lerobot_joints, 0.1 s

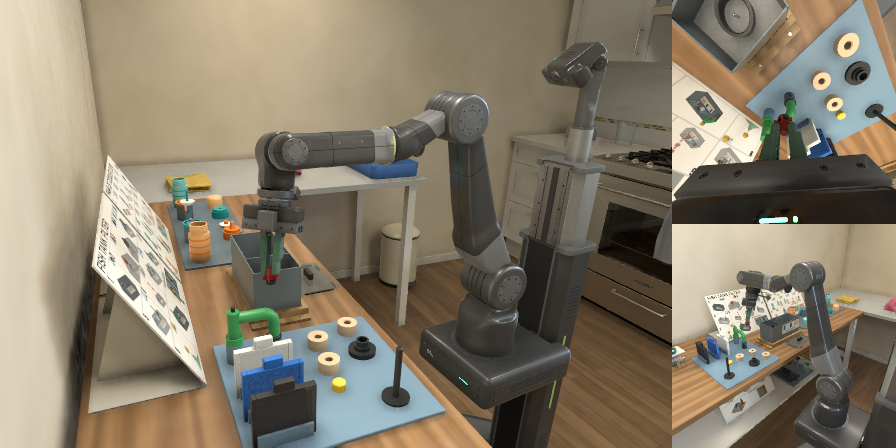R joints 3 29 61 11 82 -52, 619 -54 179, 16 18 -97, -74 67 0, 12. Torso joints 341. Base. Camera 908 745 573, -45 -83 -34, -88 47 3
{"j1.pos": 3.2, "j2.pos": 29.4, "j3.pos": 60.7, "j4.pos": 10.9, "j5.pos": 81.5, "j6.pos": -52.1, "grip.pos": 11, "t1.pos": 340.6, "forward.pos": 0.0, "left.pos": 0.0, "turn_left.pos": 0.0}

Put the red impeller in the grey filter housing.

{"j1.pos": 5.0, "j2.pos": 28.0, "j3.pos": 62.8, "j4.pos": 9.8, "j5.pos": 79.6, "j6.pos": -45.4, "grip.pos": 0, "t1.pos": 340.5, "forward.pos": -0.1, "left.pos": 0.0, "turn_left.pos": 0.0}
